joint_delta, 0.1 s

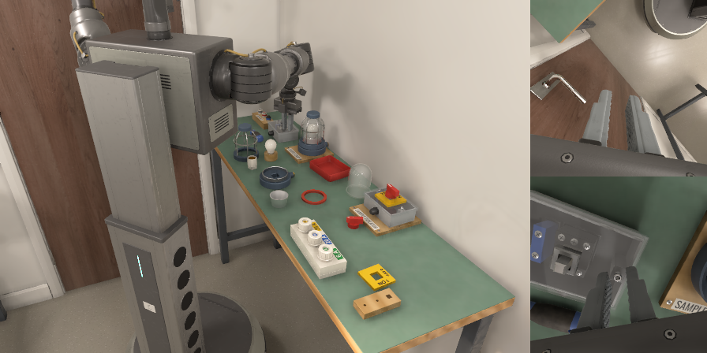R joints 85 0 -106 43 -76 8 145, 643 -106 914, 0 0 -100, -18 -98 0, 18. L joints 155 37 -128 114 -78 47 -119, 421 311 1300, 0 0 -100, -100 5 0, 17. Torso joints 804. Base. Camera -800 -748 1585, 77 40 -50, 45 -89 -2

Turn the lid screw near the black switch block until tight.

R500500500499501500500505 L500500499499500500499500
